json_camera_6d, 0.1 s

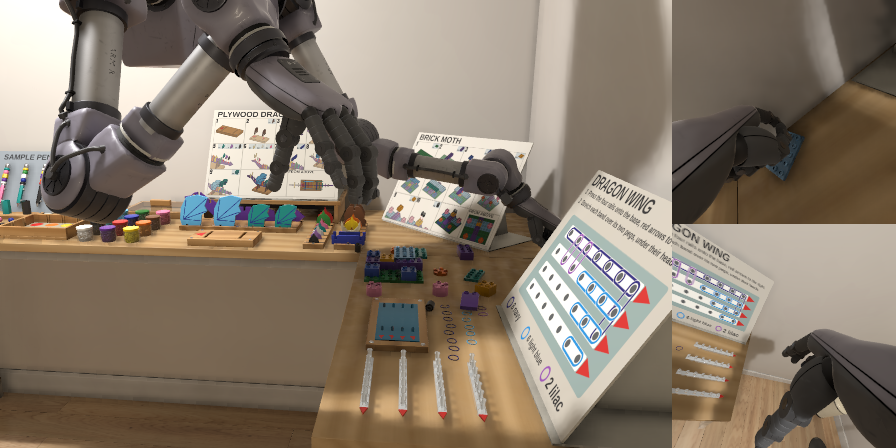R -18 -42 601, 1 97 24, 88 11 -47, 96, tips 15 -12 123, 26 105 124, 5 106 125, -16 106 122, -40 102 103. L 449 77 1203, 1 97 24, -98 -4 18, 0, tips 35 -80 95, 27 -112 120, 5 -40 67, -11 -37 63, -27 -35 61. Base. Camera 414, -1 -97 -25
{"right": {"position": [-0.018, -0.042, 0.601], "rotation": [0.479, -0.217, 0.850, 0.878, 0.108, -0.467], "gripper": 0.096, "thumb": [0.015, -0.012, 0.123], "index": [0.026, 0.105, 0.124], "middle": [0.005, 0.106, 0.125], "ring": [-0.016, 0.106, 0.122], "little": [-0.040, 0.102, 0.103]}, "left": {"position": [0.449, 0.077, 1.203], "rotation": [-0.180, 0.239, -0.954, -0.984, -0.035, 0.176], "gripper": 0.000, "thumb": [0.035, -0.080, 0.095], "index": [0.027, -0.112, 0.120], "middle": [0.005, -0.040, 0.067], "ring": [-0.011, -0.037, 0.063], "little": [-0.027, -0.035, 0.061]}, "base": [0.000, 0.000, 0.000]}

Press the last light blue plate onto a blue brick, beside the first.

{"right": {"position": [-0.018, -0.042, 0.601], "rotation": [0.479, -0.217, 0.850, 0.878, 0.108, -0.467], "gripper": 0.096, "thumb": [0.015, -0.012, 0.123], "index": [0.026, 0.105, 0.124], "middle": [0.005, 0.106, 0.125], "ring": [-0.016, 0.106, 0.122], "little": [-0.040, 0.102, 0.103]}, "left": {"position": [0.448, 0.077, 1.203], "rotation": [-0.180, 0.239, -0.954, -0.984, -0.037, 0.176], "gripper": 0.000, "thumb": [0.034, -0.079, 0.094], "index": [0.027, -0.110, 0.122], "middle": [0.005, -0.041, 0.064], "ring": [-0.011, -0.038, 0.059], "little": [-0.027, -0.036, 0.057]}, "base": [0.000, 0.000, 0.000]}
